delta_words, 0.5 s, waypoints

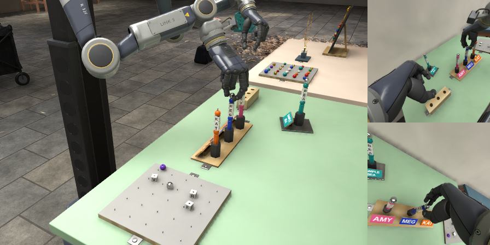R 138 340 818, -1 100 0, 66 0 -75, 19, tips 15 30 125, 24 63 125, 6 63 126, -10 42 59, -22 40 53. L 241 282 1130, -21 91 -36, -63 15 76, 18, tips 15 -23 124, 15 -71 126, 6 -43 74, -10 -40 66, -21 -39 59. Base. Camera 487, 0 47 88, 100 0 0

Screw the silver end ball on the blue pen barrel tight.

R left 1 near 1 ccw 54 open 1t500500500i499501500m500501500r500499506l500500504 L right 0 tipaway 0 close 1t500500500i500501499m500500500r500500500l500500500 B500500500
